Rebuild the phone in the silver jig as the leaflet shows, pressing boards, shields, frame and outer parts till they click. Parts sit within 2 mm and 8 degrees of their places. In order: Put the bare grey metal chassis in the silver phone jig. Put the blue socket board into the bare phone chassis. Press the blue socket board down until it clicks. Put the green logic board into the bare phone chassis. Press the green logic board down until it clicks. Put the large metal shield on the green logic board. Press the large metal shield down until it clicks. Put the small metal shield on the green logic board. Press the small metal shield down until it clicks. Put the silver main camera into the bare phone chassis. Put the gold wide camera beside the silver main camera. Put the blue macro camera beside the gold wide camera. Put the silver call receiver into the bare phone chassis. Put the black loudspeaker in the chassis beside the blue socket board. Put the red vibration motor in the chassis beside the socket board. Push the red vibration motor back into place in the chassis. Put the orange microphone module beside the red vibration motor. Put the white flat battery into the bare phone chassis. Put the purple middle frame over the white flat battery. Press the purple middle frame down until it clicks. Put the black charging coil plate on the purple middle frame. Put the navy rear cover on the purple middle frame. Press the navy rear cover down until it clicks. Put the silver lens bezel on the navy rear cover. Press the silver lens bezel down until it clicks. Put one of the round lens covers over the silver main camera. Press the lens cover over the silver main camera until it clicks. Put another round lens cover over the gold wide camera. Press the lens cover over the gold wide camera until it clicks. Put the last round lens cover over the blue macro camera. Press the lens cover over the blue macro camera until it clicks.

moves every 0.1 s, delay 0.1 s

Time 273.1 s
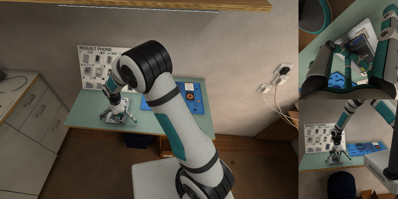C553 R452697370500600500509500600005t500490633i606466635m507508633r493509633l394466635e497558319

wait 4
R501502499
R501504499
R501505500
R501503500
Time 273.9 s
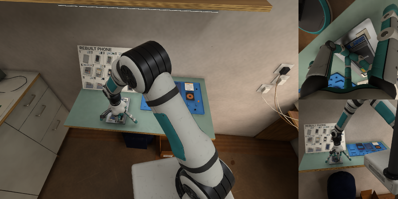C553 R452699370500600500509500600005t500490633i606466635m507508633r493509633l394466635e496559320

R501502499
hold
hold
Rt500501499m499499499
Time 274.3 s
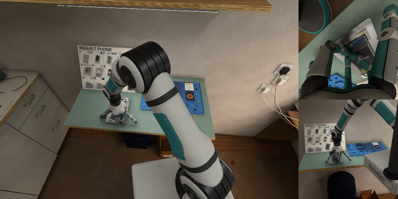C553 R452699370500600500509500600005t500490633i606466635m507508633r493508633l394466635e496559320

Rm499500500r501500500
Rt500499500m500501500r500501500
hold
Rt500499500m501501500r499501500
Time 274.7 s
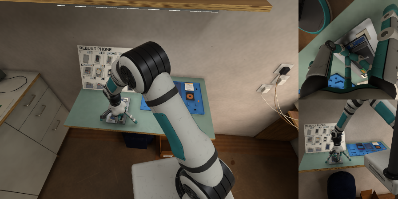C553 R452699370500600500509500600006t500490633i606466635m507508633r492509633l394466635e496559320

Rt500498500m501502500r499502500
Rt500496500m503504500r498503500
Rt500491500i502499498m505507500r496506500l498499498
Rt500491500i504498496m505508500r496507500l495498496
Rt500494500i505498495m503505500l494498495
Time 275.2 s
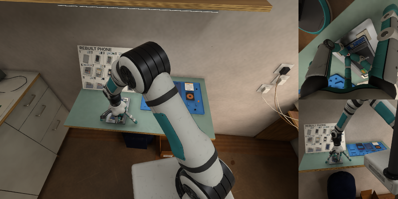C553 R452700370500600500509500600017t500483632i606466635m510513632r490512632l394466635e496559320

Ri505498496
Rt500499501i504499497l498499498
hold
hold
Rl499500499
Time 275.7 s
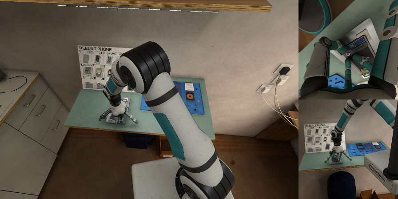C553 R452699370500600500509500600024t500480632i613463629m512516632r488516632l389464631e496559320

Rr501499500
Rl498500498
hold
Rl497499497
hold
R501498499
R501495499
R501492500501500500500
R502493505503500500500
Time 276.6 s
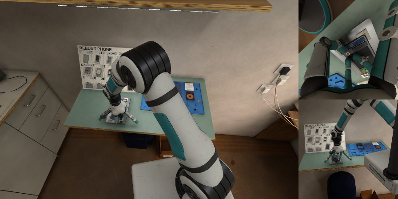C553 R452698370500600500509500600024t500480633i613463629m512516632r488516632l388464630e496558319

R502497510504500500500
R502501511504500500500t500501500
R502503509503500500500
R502503505
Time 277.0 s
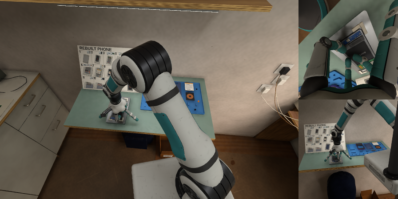C553 R453698374500600505509495599024t500480633i613463629m512516632r488516632l388464630e496559320

R502502501501500500500
R502502500t500499500
Rt500499501
hold
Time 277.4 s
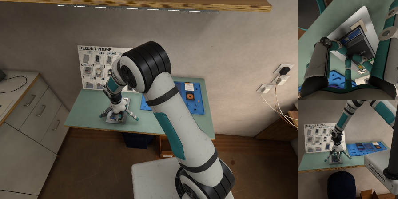C553 R453699375500600506509494599023t500481631i613463629m512516632r488516632l388464630e496559321

R502501499t500498502
hold
hold
Rt500498503
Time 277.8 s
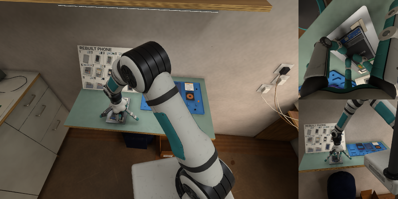C553 R453699375500600506509494599023t500481631i613463629m512516632r488516632l388464630e496559321

R502499499
R502495499
R501493495499500500500
R500495488497500500500
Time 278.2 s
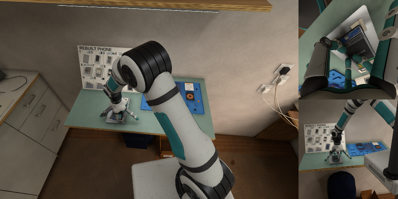C553 R453697374500600505509495599024t500479634i613463629m512516632r488516632l388464630e497558320

R499499485496500500500t500501499
R500503488496500500500
R500504493
hold
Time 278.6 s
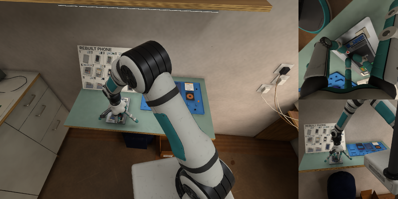C553 R452698370501600500509500600024t500480633i613463629m512516632r489516632l388464630e496558319

hold
hold
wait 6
R502501500
R502502500
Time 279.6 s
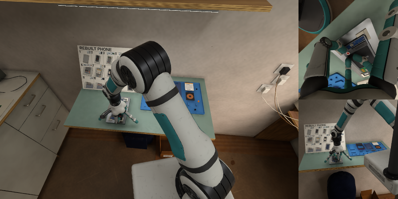C553 R452699370501600500509500600024t500480633i613463629m512516632r489516632l388464630e496559320

R501502500
hold
R501499499
hold
Rt500502500m499499500r501499500l499499499
Rt500505500m497496500r503496500
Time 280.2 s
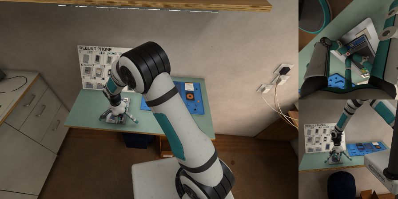C553 R452699370501600500509500600023t500481633i613463629m512516632r489516632l388464630e496559320

Rt500505500
Rt500505500m497496500r503496500
Rt500505500m497496500r503496500
Rt500505500m497496500r503496500
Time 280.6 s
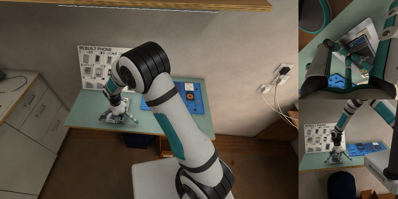C553 R452699370501600500509500600011t500487633i613463629m509512633r492511632l387463629e496559320

Rt500505500m497496500r503496500
Rt500505500m497496500r503496500
Rt500503500m497496500r503496500
Rt500502498m499499498r501499498l501501501
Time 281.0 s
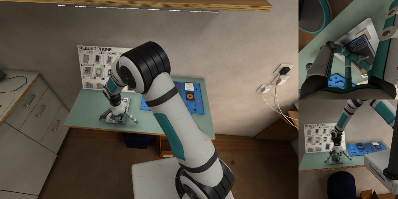C553 R452699370500600500509500600004t500491634i613463629m507509634r494508634l387463629e496559320

Ri498501502l502501502
Ri497501503l502501502
Rl503501502
hold
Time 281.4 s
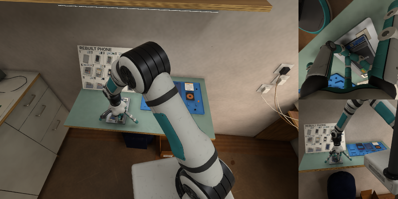C553 R452699370501600500509500600005t500491633i610464631m507509632r493508632l390464632e496559320

Ri498500501l502501502
Rr501499500l503501502
hold
R501499498i497501502m499500500l502501502
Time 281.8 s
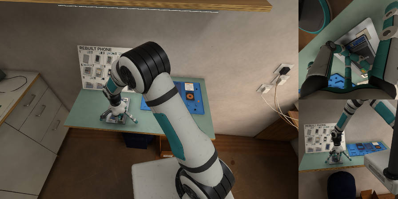C553 R452699370501600500509500600005t500491633i608464633m507509632r493508633l394466635e496559320

hold
R501499498
R501499498l499500499
hold
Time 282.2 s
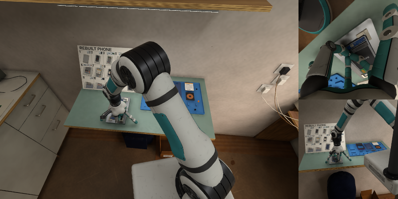C553 R452699369501600500509500600005t500491633i606465635m507509633r493509633l393466635e496559319

hold
Rl501500500
Rt500501499r501499499
Rl500500501
Rt500499500m500501500r500501500
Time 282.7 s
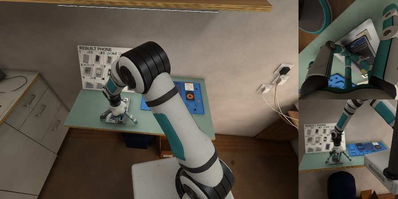C553 R452699369501600500509500600005t500491633i605465635m507509633r493509633l394466635e496559319

Rm501501500r499501500
Rt500499500
Rt500496500i501500499m501502500r499502500l499500499
Rt500494500m502504500r498504500
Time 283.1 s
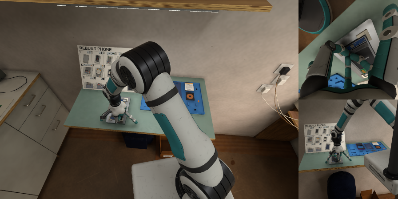C553 R452699369501600500509500600007t500490633i605465635m508510633r493509633l393466634e496559319

Rt500492500i504499497m504506500r496506500l497499497
Rt500493500i505499497m504506500r496506500l496498496
Ri504499497m502503500r497504500l496498496
Ri503499497
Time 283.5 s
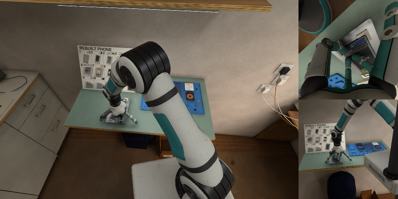C553 R452699369501600500509500600022t500482633i610464631m512516633r489515633l390464631e496559319

hold
Rt500499500i504499496l499500499
Ri504499496
Rt500499500
hold
Rt500499501
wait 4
R501496499
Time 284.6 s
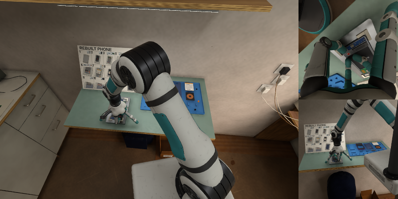C553 R452699369501600500509500600024t500480632i609465633m512516633r488516633l388464629e496559319

R501492500
R502493505502500500500
R502497510504500500500t500501500
R502501511504500500500
